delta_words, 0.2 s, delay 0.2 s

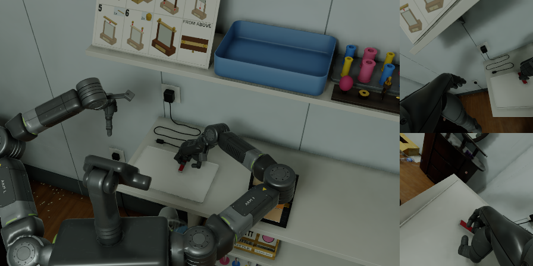R -51 1219 1103, 0 100 2, -95 -1 32, 11, tips 17 28 106, 18 65 108, 6 44 74, -10 40 66, -21 39 59. L -297 932 1047, 0 100 0, 4 0 -100, 96, tips 15 12 123, 21 -106 124, 4 -106 125, -13 -107 122, -28 -104 102. Camera 1255, 0 69 73, 100 1 0

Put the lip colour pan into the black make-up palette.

R left 27 down 19 away 34 tipnear 1t500500500i500500500m500500500r500500500l500499500 L right 0 tipaway 0
